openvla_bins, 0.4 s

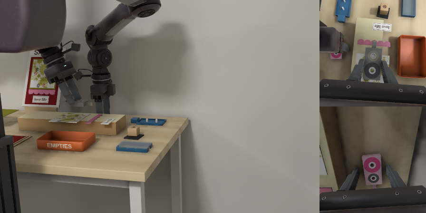R -198 34 1575, 4 97 24, 19 -24 95, 62. L -278 -26 1442, 44 89 11, -27 24 -93, 39. Base. Camera 1223, -3 -97 -24

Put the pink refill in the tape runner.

128 128 128 128 127 128 84 128 128 128 128 128 128 83 128 128 128
